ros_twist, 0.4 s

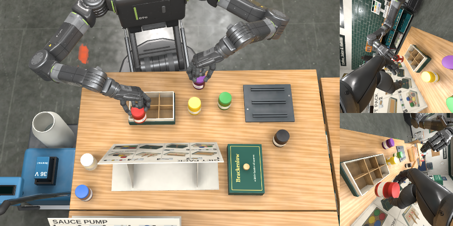R 527 -118 165, 47 10 -88, -21 98 -1, 44, tips 16 17 124, 24 75 125, 6 76 125, -10 42 56, -22 42 51. L 481 131 251, 45 -21 -87, 26 96 -9, 24, tips 15 -27 124, 23 -66 126, 6 -66 125, -10 -41 66, -21 -39 59. Base. Camera 1119 -21 1530, -38 1 -93, 16 99 -5

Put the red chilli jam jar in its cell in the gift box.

right_twist: {linear: {x: -0.038, y: 0.210, z: -0.013}, angular: {x: 0.00, y: 0.00, z: 0.64}}
right_gripper: {position: 0.029}
right_thumb: {thumb_x: 0.000, thumb_y: 0.000, thumb_z: 0.000}
right_index: {index_x: 0.000, index_y: 0.000, index_z: 0.000}
right_middle: {middle_x: 0.000, middle_y: 0.000, middle_z: 0.000}
right_ring: {ring_x: 0.001, ring_y: 0.006, ring_z: -0.004}
right_little: {little_x: 0.000, little_y: 0.000, little_z: 0.000}
left_twist: {linear: {x: 0.000, y: 0.001, z: 0.000}, angular: {x: 0.00, y: 0.00, z: 0.00}}
left_gripper: {position: 0.024}
left_thumb: {thumb_x: 0.000, thumb_y: 0.000, thumb_z: 0.000}
left_index: {index_x: 0.000, index_y: 0.000, index_z: 0.000}
left_middle: {middle_x: 0.000, middle_y: 0.000, middle_z: 0.000}
left_ring: {ring_x: 0.000, ring_y: 0.000, ring_z: 0.000}
left_little: {little_x: 0.000, little_y: 0.000, little_z: 0.000}
cmd_vel: {linear: {x: 0.000, y: 0.000}, angular: {z: 0.000}}
